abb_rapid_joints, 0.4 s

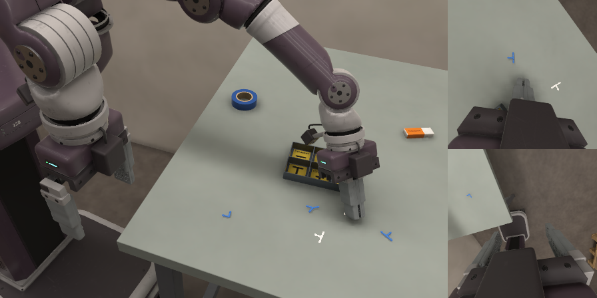R joints 0 24 -10 122 0 44 0, 413 -189 198, 0 0 -100, 0 -100 0, 94. L joints -1 73 10 40 30 36 -59, 711 108 21, 40 -30 -87, -62 -78 -1, 3. Torso joints 677. Camera 720 -446 632, -32 66 -68, 89 45 1
T_ROB_R: MoveAbsJ [0.1,24.1,-10.4,122.0,0.0,44.4,-0.1], vmax, fine, tool0;
T_ROB_R: g_MoveTo 94.0;
T_ROB_L: MoveAbsJ [-1.3,72.9,9.6,40.3,30.2,35.9,-58.6], vmax, fine, tool0;
T_ROB_L: g_MoveTo 2.8;
Set_torso [677.0];

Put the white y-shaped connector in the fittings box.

T_ROB_R: MoveAbsJ [0.0,24.0,-10.4,122.1,0.0,44.3,0.0], vmax, fine, tool0;
T_ROB_L: MoveAbsJ [-2.1,56.1,16.6,57.7,23.6,21.8,-43.1], vmax, fine, tool0;
T_ROB_L: g_MoveTo 0.0;
